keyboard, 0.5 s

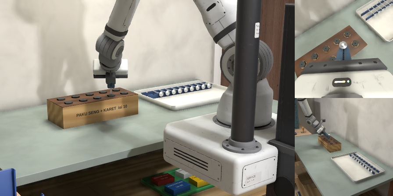R -124 390 1633, -5 71 71, 100 1 6, 2. Base. Camera 506, 0 26 97, 100 0 0

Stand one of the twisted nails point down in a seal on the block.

> d1 f11 w1 k1 x2
